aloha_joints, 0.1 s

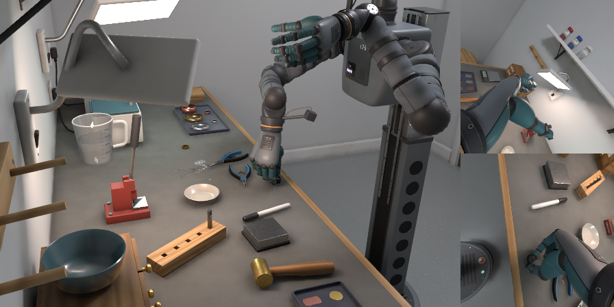R joints 66 -2 -78 74 58 -82 24, 407 107 20, -27 -29 -92, 61 68 -39, 11, tips 15 26 125, 16 61 126, 6 44 70, -10 41 63, -21 39 57. L joints 61 60 -18 131 33 -94 136, 491 276 440, 91 -38 -14, -37 -92 10, 96, tips 15 12 123, 21 -106 124, 4 -106 125, -13 -107 122, -28 -104 102. Torso joints 695. Camera 879 1182 617, -28 -87 -41, -95 30 0
[1.069, 1.039, -0.317, 2.286, 0.568, -1.643, 2.372, 1.00, 0.015, 0.012, 0.123, 0.021, -0.106, 0.124, 0.004, -0.106, 0.125, -0.013, -0.107, 0.122, -0.028, -0.104, 0.102, 1.147, -0.029, -1.356, 1.294, 1.007, -1.432, 0.422, 0.11, 0.015, 0.026, 0.125, 0.016, 0.061, 0.126, 0.006, 0.044, 0.070, -0.010, 0.041, 0.063, -0.021, 0.039, 0.057, 0.695]

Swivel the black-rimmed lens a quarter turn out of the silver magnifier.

[1.073, 1.037, -0.318, 2.284, 0.568, -1.644, 2.370, 1.00, 0.015, 0.012, 0.123, 0.021, -0.106, 0.124, 0.004, -0.106, 0.125, -0.013, -0.107, 0.122, -0.028, -0.104, 0.102, 1.198, -0.026, -1.441, 1.286, 1.106, -1.358, 0.278, 0.00, 0.016, 0.032, 0.124, 0.016, 0.059, 0.125, 0.006, 0.044, 0.070, -0.010, 0.041, 0.062, -0.021, 0.039, 0.056, 0.694]
